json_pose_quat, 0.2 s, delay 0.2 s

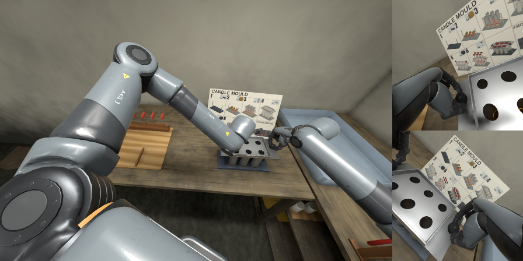R 654 -118 152, -2 -2 -100, 84 54 -2, 11, tips 16 27 123, 25 65 125, 6 44 72, -13 40 64. L 557 106 153, 0 0 -100, -72 -70 0, 12, tips 17 -26 124, 25 -64 124, 6 -44 72, -13 -41 64. Base. Head 27 45. Camera 123 37 648, 63 32 -70, 46 -89 0
{"right": {"position": [0.654, -0.118, 0.152], "rotation": [0.003, -0.480, -0.877, 0.012], "gripper": 0.011, "thumb": [0.016, 0.027, 0.123], "index": [0.025, 0.065, 0.125], "middle": [0.006, 0.044, 0.072], "ring": [-0.013, 0.040, 0.064]}, "left": {"position": [0.557, 0.106, 0.153], "rotation": [0.001, 0.922, -0.388, -0.002], "gripper": 0.012, "thumb": [0.017, -0.026, 0.124], "index": [0.025, -0.064, 0.124], "middle": [0.006, -0.044, 0.072], "ring": [-0.013, -0.041, 0.064]}, "base": [0.000, 0.000, 0.000], "head": [0.473, 0.779]}

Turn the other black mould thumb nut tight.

{"right": {"position": [0.652, -0.119, 0.152], "rotation": [-0.003, -0.801, -0.599, 0.007], "gripper": 0.000, "thumb": [0.018, 0.039, 0.120], "index": [0.024, 0.051, 0.120], "middle": [0.006, 0.044, 0.067], "ring": [-0.013, 0.040, 0.060]}, "left": {"position": [0.561, 0.107, 0.152], "rotation": [0.007, 0.681, -0.733, -0.002], "gripper": 0.000, "thumb": [0.018, -0.040, 0.120], "index": [0.024, -0.053, 0.121], "middle": [0.006, -0.044, 0.067], "ring": [-0.013, -0.041, 0.060]}}
